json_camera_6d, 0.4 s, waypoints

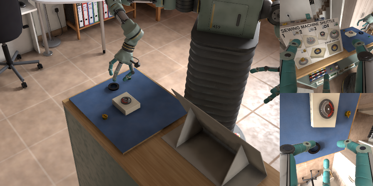R -113 -76 1632, -36 87 35, -89 -21 -40, 64, tips 0 -40 142, 35 20 142, -35 20 142. L 503 -22 1342, -89 46 2, -43 -84 34, 142, tips 0 82 147, 71 -41 147, -71 -41 147. Base. Camera 1114, 0 -76 -65
{"right": {"position": [-0.113, -0.076, 1.632], "rotation": [0.275, 0.455, -0.847, -0.893, -0.206, -0.401], "gripper": 0.064, "thumb": [0.000, -0.040, 0.142], "index": [0.035, 0.020, 0.142], "middle": [-0.035, 0.020, 0.142]}, "left": {"position": [0.503, -0.022, 1.342], "rotation": [-0.172, -0.294, -0.940, -0.429, -0.837, 0.340], "gripper": 0.142, "thumb": [0.000, 0.082, 0.147], "index": [0.071, -0.041, 0.147], "middle": [-0.071, -0.041, 0.147]}, "base": [0.000, 0.000, 0.000]}

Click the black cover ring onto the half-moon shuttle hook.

{"right": {"position": [-0.134, -0.074, 1.686], "rotation": [0.025, 0.618, -0.786, -0.998, -0.023, -0.051], "gripper": 0.064, "thumb": [0.000, -0.040, 0.142], "index": [0.035, 0.020, 0.142], "middle": [-0.034, 0.020, 0.142]}, "left": {"position": [0.502, -0.022, 1.342], "rotation": [-0.172, -0.294, -0.940, -0.429, -0.837, 0.340], "gripper": 0.142, "thumb": [0.000, 0.082, 0.147], "index": [0.071, -0.041, 0.147], "middle": [-0.071, -0.041, 0.147]}, "base": [0.000, 0.000, 0.000]}
